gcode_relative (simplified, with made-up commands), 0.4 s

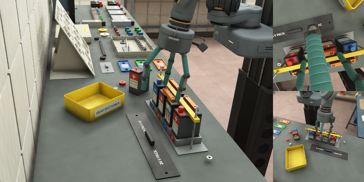R 502 337 132, 17 0 -99, 54 -83 9, 110. Camera 779 1178 561, -20 -87 -45, -98 21 4

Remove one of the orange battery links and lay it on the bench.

G91 G1 X-0.1 Y0.3 Z-10.1
